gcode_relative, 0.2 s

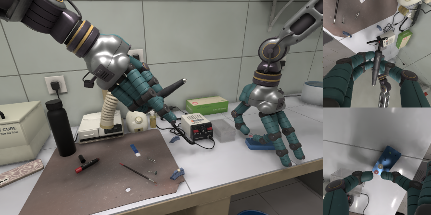R 753 -281 798, 8 2 -100, -98 -18 -8, 22, tips 0 -27 207, 37 164 207, 0 24 210, -37 164 207. L 768 104 1030, 15 -72 -67, 90 -19 40, 20, tips 0 24 232, 37 -20 234, 0 -24 233, -37 -124 232. Camera 245 223 1198, 90 -23 -38, -26 -96 -4

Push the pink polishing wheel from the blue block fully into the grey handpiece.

T1 G91 G1 X0.3 Y-3.2 Z-0.7
T2 G91 G1 X0.0 Y0.0 Z0.0 A0.0 B0.0 C0.0 S4.9
